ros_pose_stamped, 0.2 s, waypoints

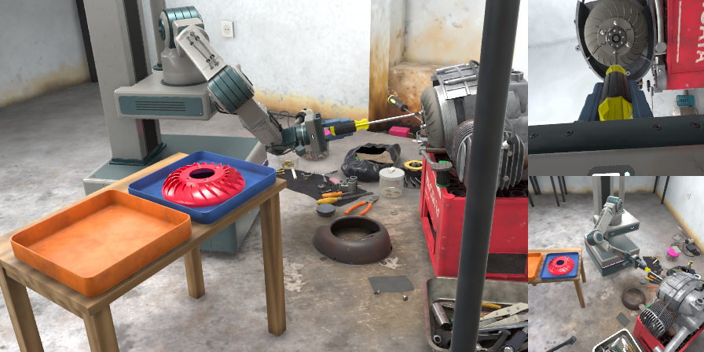R 557 5 372, 97 13 19, 17 12 -98, 31. Base. Camera 745 -1589 952, -25 87 -42, 97 25 -6
pose: {position: {x: 0.5573, y: 0.0050, z: 0.3716}, orientation: {x: -0.457, y: 0.444, z: -0.480, w: 0.603}}
gripper: {position: 0.0308}
base: {forward: 0.0000, left: 0.0000, turn_left: 0.000}

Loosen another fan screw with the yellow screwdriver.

pose: {position: {x: 0.5595, y: 0.0046, z: 0.3707}, orientation: {x: -0.558, y: 0.316, z: -0.615, w: 0.459}}
gripper: {position: 0.0210}
